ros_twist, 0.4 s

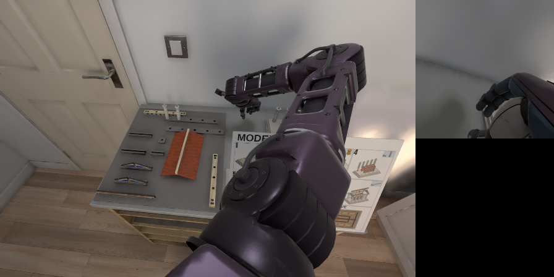R 261 -615 108, -6 -5 -100, -18 -98 6, 25, tips 12 21 105, 20 58 106, 5 58 106, -9 34 55, -18 33 50. Base. Head -56 50. Camera 84 -73 615, 36 -53 -77, -83 -56 -1

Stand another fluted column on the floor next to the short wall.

twist: {linear: {x: 0.014, y: 0.005, z: -0.001}, angular: {x: -0.01, y: 0.01, z: 0.00}}
gripper: {position: 0.025}
thumb: {thumb_x: 0.000, thumb_y: 0.000, thumb_z: 0.000}
index: {index_x: 0.000, index_y: 0.000, index_z: 0.000}
middle: {middle_x: 0.000, middle_y: 0.000, middle_z: 0.000}
ring: {ring_x: 0.000, ring_y: 0.000, ring_z: 0.000}
little: {little_x: 0.000, little_y: 0.000, little_z: 0.000}
cmd_vel: {linear: {x: 0.164, y: 0.091}, angular: {z: 0.005}}
head: {pan: 0.00, tilt: 0.00}
